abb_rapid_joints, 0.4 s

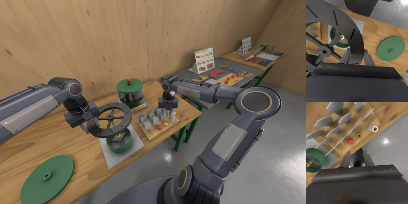R joints 43 23 58 98 -40 79 46, 436 -265 179, 0 0 -100, -36 -93 0, 39. L joints 2 17 31 90 -26 86 -122, 417 142 258, -1 0 -100, -41 91 0, 40. Torso joints 504. Base. Camera 51 -30 672, 70 -26 -66, -35 -94 0
T_ROB_R: MoveAbsJ [43.2,22.7,58.2,97.7,-39.8,78.6,45.7], vmax, fine, tool0;
T_ROB_R: g_MoveTo 38.9;
T_ROB_L: MoveAbsJ [1.7,17.0,31.2,90.4,-25.6,86.3,-122.4], vmax, fine, tool0;
T_ROB_L: g_MoveTo 40.1;
Set_torso [503.5];
Set_base [0.0,0.0,0.0];

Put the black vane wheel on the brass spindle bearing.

T_ROB_L: MoveAbsJ [2.4,17.0,30.9,92.1,-25.5,84.0,-122.4], vmax, fine, tool0;
T_ROB_L: g_MoveTo 30.2;
Set_base [0.0,-0.1,0.0];
